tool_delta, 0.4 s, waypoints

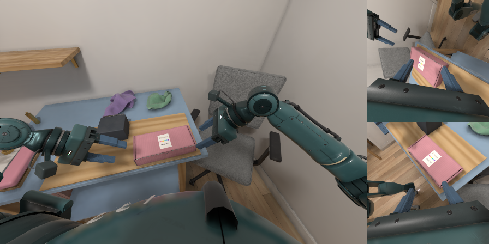R 63 340 276, -59 80 13, 20 -1 98, 70. L -206 339 212, 71 67 21, -64 74 -19, 70. Base. Camera 513, 0 70 71, 100 0 0

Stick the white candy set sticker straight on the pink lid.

R499499499500500500500 L500500500500500500500 B500500500
